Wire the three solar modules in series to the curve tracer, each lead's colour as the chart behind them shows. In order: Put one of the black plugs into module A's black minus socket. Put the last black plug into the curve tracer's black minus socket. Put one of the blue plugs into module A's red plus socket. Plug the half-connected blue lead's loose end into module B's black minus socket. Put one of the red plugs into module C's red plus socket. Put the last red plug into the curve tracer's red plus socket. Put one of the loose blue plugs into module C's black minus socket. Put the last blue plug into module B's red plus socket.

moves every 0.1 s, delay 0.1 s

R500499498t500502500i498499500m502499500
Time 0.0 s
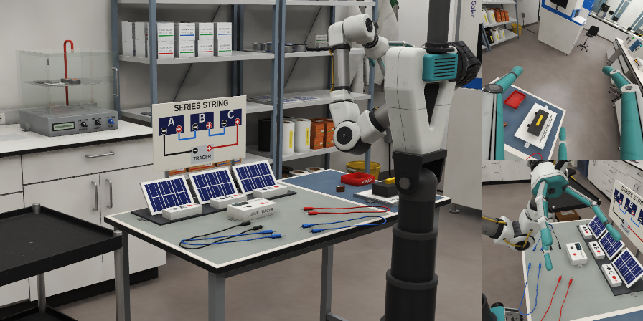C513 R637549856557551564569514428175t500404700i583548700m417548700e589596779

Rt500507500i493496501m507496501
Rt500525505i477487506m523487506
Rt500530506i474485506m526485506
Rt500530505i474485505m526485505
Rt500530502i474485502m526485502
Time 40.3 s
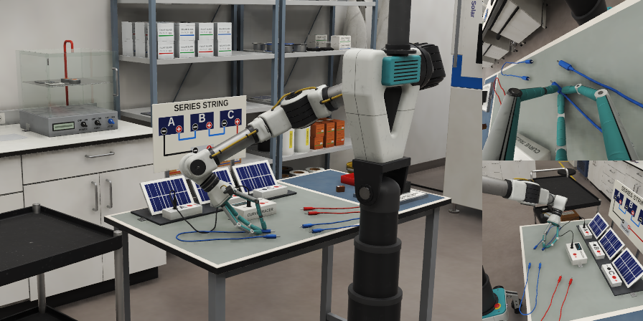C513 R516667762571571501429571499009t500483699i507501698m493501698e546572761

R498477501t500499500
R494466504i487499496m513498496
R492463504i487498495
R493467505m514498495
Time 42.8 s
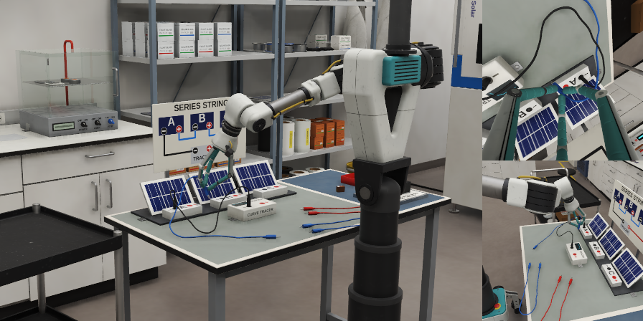C513 R471640798456588520416452527010t500482699i507502698m492503699e589553804

R481511514504503518500
R487516508502501510500
R492515503e498516494
R495512501501500502500e498509496
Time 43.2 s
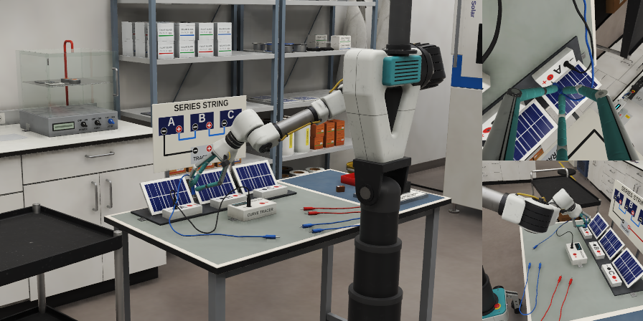C513 R462642805438574526432432528010t500482699i507502698m492503699e594565803

R498507500e498504498
hold
hold
hold
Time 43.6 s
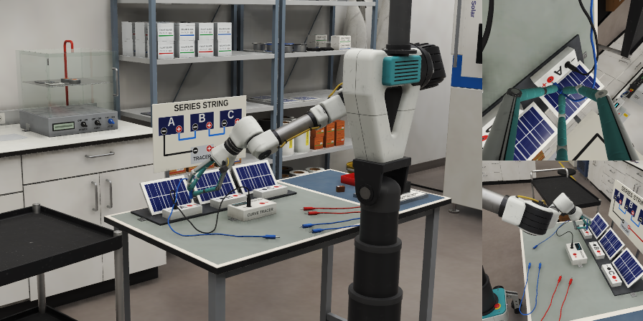C513 R461646805436572527433431527010t500482699i507502698m492503699e593567802

R499502498
R499505498
R498506499
R497504501
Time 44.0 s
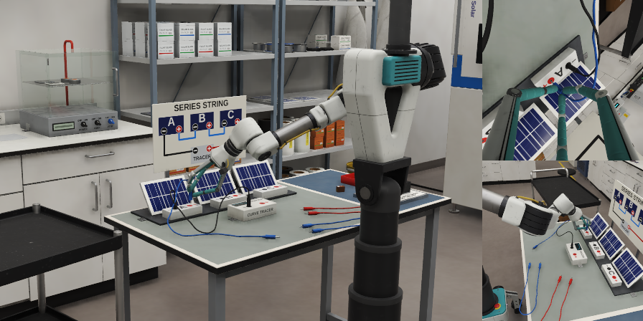C513 R461647805436572527433431527010t500482699i507502698m492503699e593568801

R496503502
R497502502
R498502501
R499502499
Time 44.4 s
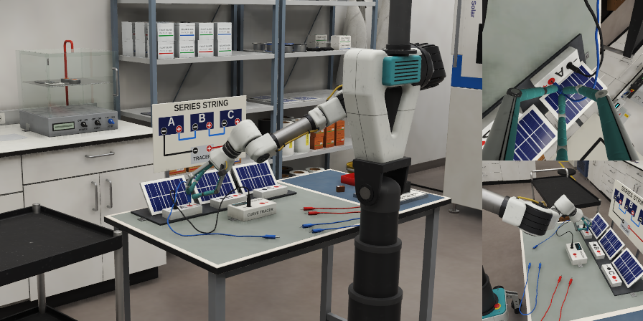C513 R460649806436572527433431527010t500482699i507502698m492503699e592569801

hold
hold
R500500499
hold
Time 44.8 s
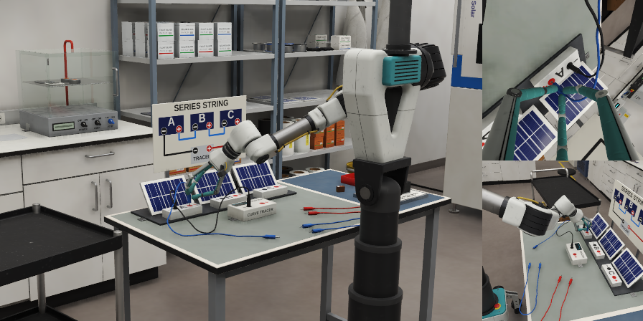C513 R460649806436572527433431527010t500482699i507502698m493503699e592570800

hold
R501503498
R502507498
R503510497
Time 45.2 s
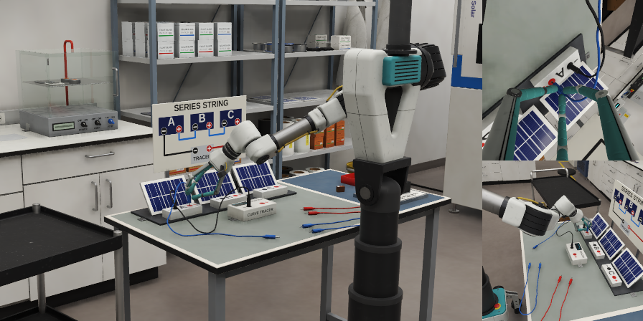C513 R460649806436572527433431527010t500482699i508503698m493503699e592570800

R504512497
R504514497
R504514498
R504516498
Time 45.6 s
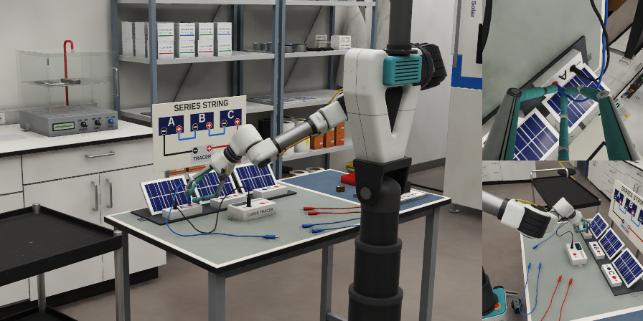C513 R460652806436572527434430527014t500482699i508508699m493509699e593573799

R505519498i487492495m513490495
R505521498i487489494m513488494
R505523498i487490495m514489495
R504522498
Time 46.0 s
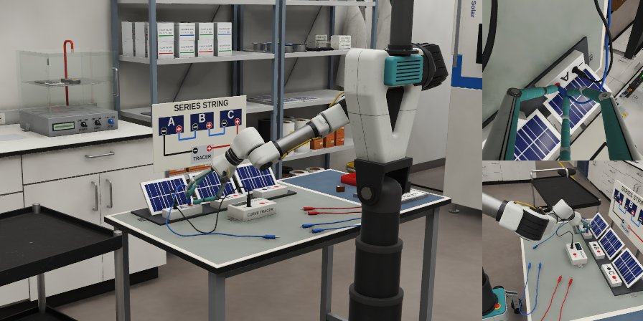C513 R461653805435571527434429526019t500482699i508512698m493513699e593574799

hold
R502517498
hold
hold
R498506500e496494501
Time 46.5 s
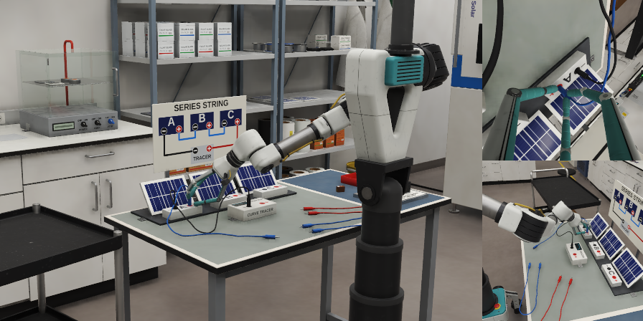C513 R462654805434570528435429526020t500482699i507513698m492514699e594576798

R495497501e494488503
R494491501e493486504
R494489501e495489503
R496491499i487495496m514494495e497493502
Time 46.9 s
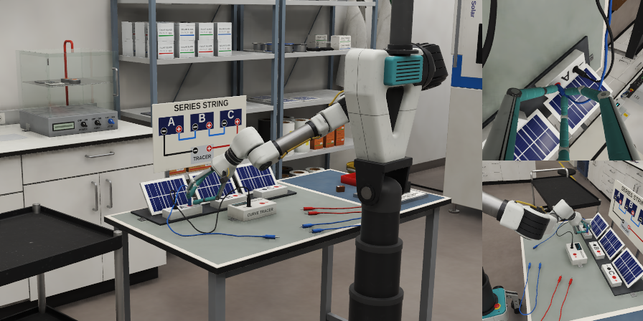C513 R461653806436572527434430527013t500482699i508506698m493507699e593573799

Ri487499497m514499496e500494502
Ri488502496m514501496
Ri488503497m514502496
R500496499
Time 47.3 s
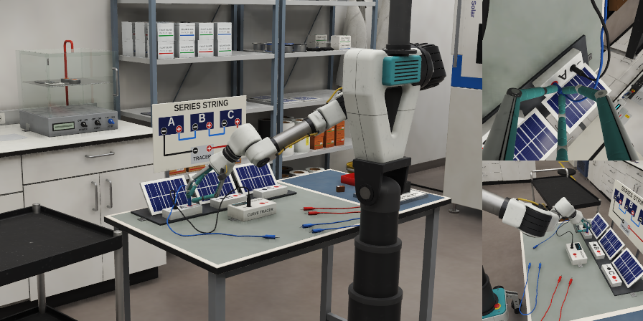C513 R460652806437573527433431527010t500482699i507502698m492503699e592571800

Rt500501501i509508502m492506501
Ri510509502m490507501
Rt500501500i511509501m489508500
R502500498i504502500m496502500
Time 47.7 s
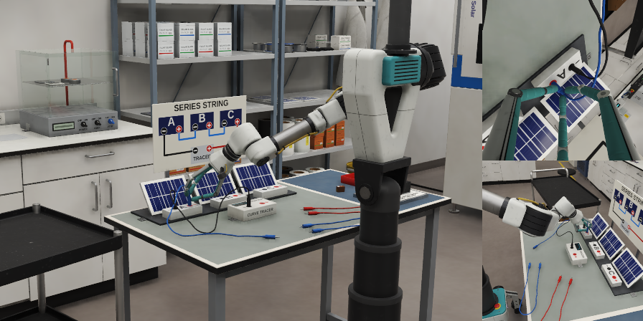C513 R460650806436572527433431527019t500483700i513508699m488508700e592570800

R503498498i499499500m501499500
R507492496499500499500
R511485494499500497500
R518475490497500493500i499499500
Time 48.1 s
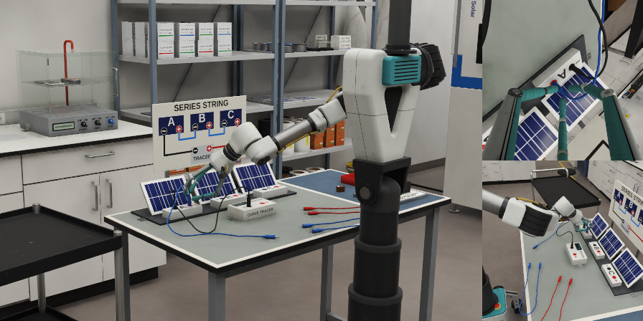C513 R461650806437573526433431527023t500483699i516510700m484509700e593570800

R524468486496500489500
R527470479495499483500
R527477473494498478500e484454506
R525487466493496472500e469455498
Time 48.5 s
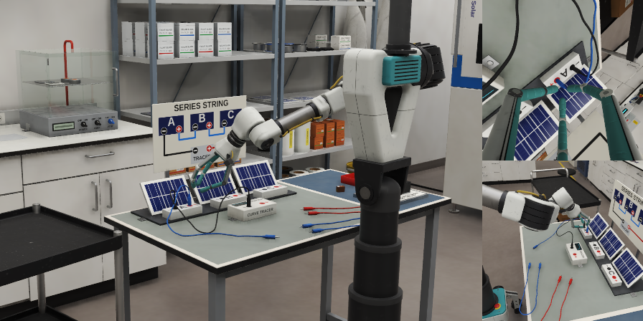C513 R470641801447582522424443530022t500483699i515509700m485509700e593556805

R523495462492496468500e459461490
R522500458491495466500e453469483
R521502458491495465500e448480476
R521503457491495465500e449490471
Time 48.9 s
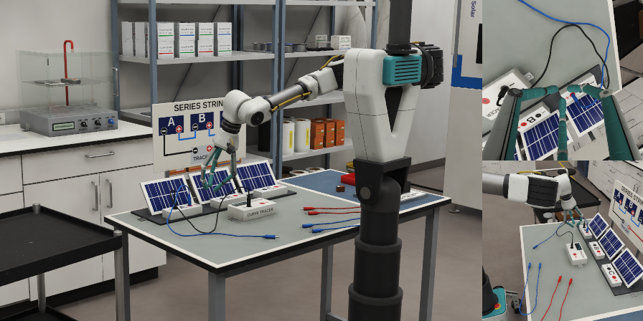C513 R479640789475596513409472530022t500483699i515509700m485509700e583546802

R521506457491495465500e447500465
R522510457490495466500e446509460
R522514457491495466500
R522517457491495466500
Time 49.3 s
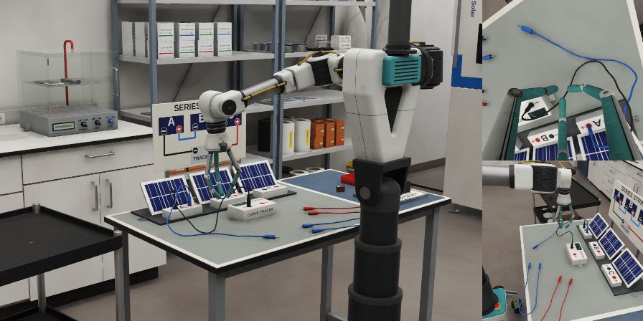C513 R489643775515599502404514525022t500483699i515509700m485509700e564544791

R521518458491495467500
R520518460492495469500
R518516465493496473500
R515512472495497479500
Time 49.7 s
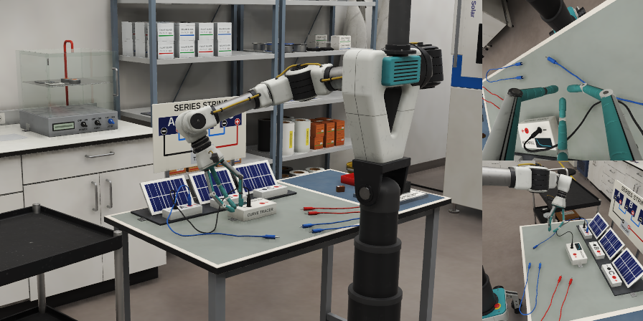C513 R499648760552585493416552515022t500483699i515509700m485509700e547554772

R512508480497498484500
R508504488
R505502494499499496500
hold
